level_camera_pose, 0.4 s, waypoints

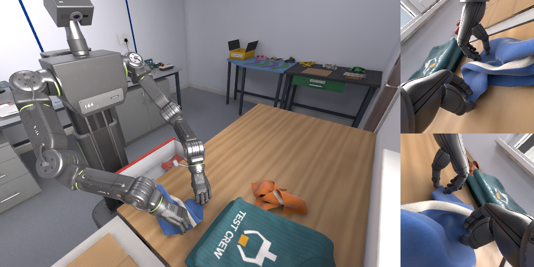R -90 619 383, 1 100 0, 100 -1 -9, 13, tips 13 26 105, 18 52 105, 3 52 105, -11 53 102, -23 54 92. L -26 619 484, 0 100 0, -26 0 96, 13, tips 13 -27 105, 18 -52 105, 3 -52 105, -11 -53 102, -23 -55 91. Base. Camera 1412, -1 54 84, 100 3 0
R477655346501600500600499491013t500500500i500500500m500500500r500500500l500500500 L494655371500600500474500596013t500500500i500500500m500500500r500500500l500500500 B500500500

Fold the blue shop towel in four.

R478655346500600500600500491015t500499500 L499655376500600500474500596014i500498500
